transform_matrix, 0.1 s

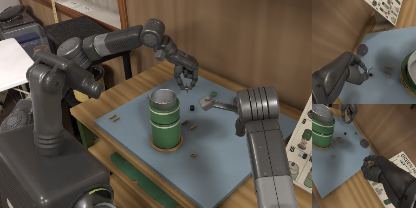R 450 -280 184, -1 0 -100, 88 47 -1, 0, tips 33 78 95, 29 110 122, 5 40 64, -10 38 59, -22 37 54. L 584 45 148, 0 0 -100, -75 66 0, 3, tips 16 -33 124, 16 -59 125, 7 -45 63, -11 -43 56, -22 -42 51. Base. Camera -84 -587 745, 52 62 -59, 74 -67 -6
right matrix: -0.473 0.881 -0.009 0.450 0.881 0.473 0.004 -0.280 0.008 -0.006 -1.000 0.184; gripper: 0.000; thumb: 0.033 0.078 0.095; index: 0.029 0.110 0.122; middle: 0.005 0.040 0.064; ring: -0.010 0.038 0.059; little: -0.022 0.037 0.054
left matrix: -0.663 -0.749 0.002 0.584 -0.749 0.663 0.002 0.045 -0.003 0.000 -1.000 0.148; gripper: 0.003; thumb: 0.016 -0.033 0.124; index: 0.016 -0.059 0.125; middle: 0.007 -0.045 0.063; ring: -0.011 -0.043 0.056; little: -0.022 -0.042 0.051
base: 0.000 0.000 0.000

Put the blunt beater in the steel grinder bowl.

right matrix: -0.473 0.881 -0.010 0.450 0.881 0.473 0.005 -0.280 0.009 -0.006 -1.000 0.184; thumb: 0.033 0.078 0.094; index: 0.028 0.109 0.121; ring: -0.010 0.037 0.059; little: -0.022 0.038 0.055
left matrix: -0.546 -0.838 0.001 0.548 -0.838 0.546 0.003 0.034 -0.003 0.001 -1.000 0.190; gripper: 0.000; thumb: 0.017 -0.044 0.121; index: 0.018 -0.048 0.122; middle: 0.007 -0.045 0.062; ring: -0.010 -0.042 0.056; little: -0.021 -0.041 0.051
